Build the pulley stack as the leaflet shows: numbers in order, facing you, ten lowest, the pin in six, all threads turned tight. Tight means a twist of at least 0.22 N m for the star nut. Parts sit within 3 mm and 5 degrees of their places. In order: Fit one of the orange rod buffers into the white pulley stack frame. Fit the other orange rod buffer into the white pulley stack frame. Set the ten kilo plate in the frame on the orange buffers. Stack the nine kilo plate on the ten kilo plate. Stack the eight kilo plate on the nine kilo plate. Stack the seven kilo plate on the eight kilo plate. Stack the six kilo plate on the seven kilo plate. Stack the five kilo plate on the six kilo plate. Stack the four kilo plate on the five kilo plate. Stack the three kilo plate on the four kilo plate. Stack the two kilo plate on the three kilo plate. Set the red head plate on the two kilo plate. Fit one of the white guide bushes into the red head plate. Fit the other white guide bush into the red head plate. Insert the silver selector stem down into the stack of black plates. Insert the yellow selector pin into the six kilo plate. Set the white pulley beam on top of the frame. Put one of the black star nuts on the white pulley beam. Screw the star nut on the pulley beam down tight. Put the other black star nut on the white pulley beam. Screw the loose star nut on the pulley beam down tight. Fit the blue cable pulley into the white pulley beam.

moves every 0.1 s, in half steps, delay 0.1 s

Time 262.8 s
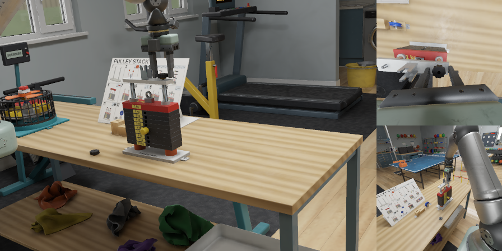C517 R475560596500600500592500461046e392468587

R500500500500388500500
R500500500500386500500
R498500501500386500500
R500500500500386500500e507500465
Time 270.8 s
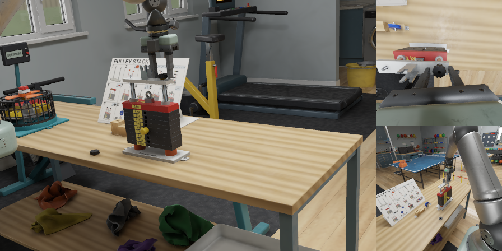C517 R475561596500600500595500469046e392468586

R500500500500390500500
R502500499500390500500
R500500500500390500500
R500500500500390500500
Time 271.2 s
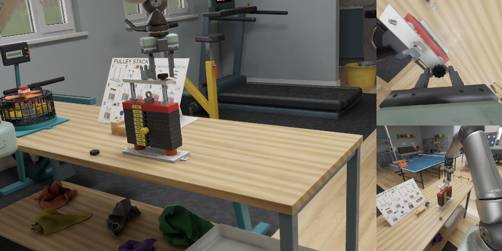C517 R475561596500600500587500550046e393467579

R500500500500392500500
R500500500498392501500
R500500500498390501500e509502469
R500500500500390500500
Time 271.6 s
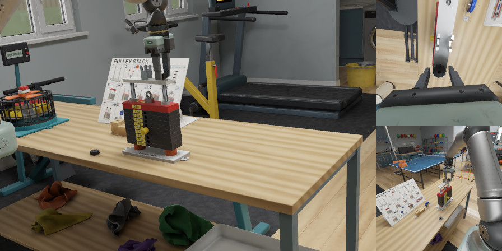C517 R475561596500600499522501598046e395467574

R500500500500390500500
R500500500500392500500
R500500500500392500500
R500500500500390500500
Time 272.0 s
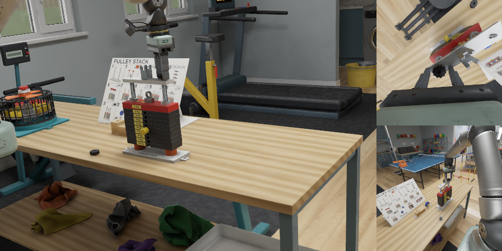C517 R475560596500600500452500587046e396468569

R500502500500390500500
R500502500500392500500
R500500500498392501500e511510468
R500498500498390501500
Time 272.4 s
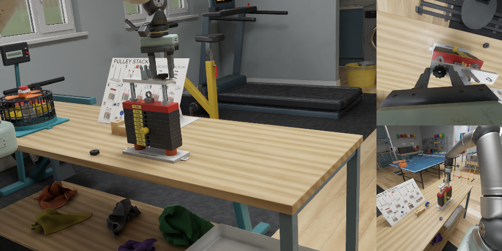C517 R475561596500600500401500513046e398470562

R500500500500390500500
R500500500500390500500
R500500500500390500500
R500502500500392500500
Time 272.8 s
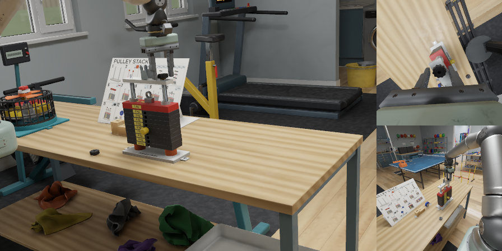C517 R475560596500600500418500443046e399471557

R500500500500392500500
R500500500500390500500e512522467
R500500500500394500500
R500500500500412500500
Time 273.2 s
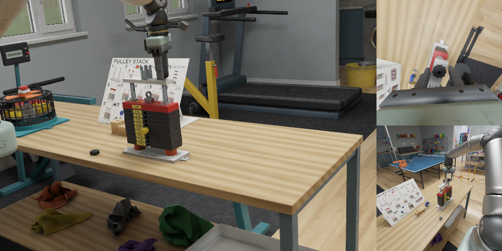C517 R475561596500600500486500401046e402475551

R498500501500434500500
R500502500500464500500
hold
hold
